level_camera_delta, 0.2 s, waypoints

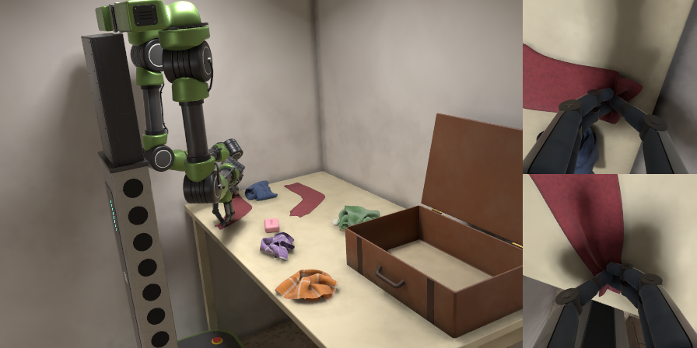R -220 796 1877, 0 100 1, 82 0 -57, 0, tips 0 -5 146, 12 4 146, -12 5 147. L -207 796 2167, 1 100 0, -46 0 89, 0, tips 0 8 146, 12 -4 147, -12 -5 147. Base. Camera 815, -3 31 95, 100 9 0

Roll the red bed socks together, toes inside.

R500500500500500500500t500517491i500488494m500486493 L500500499500500500500t500482491i500513493m500514493 B500500500
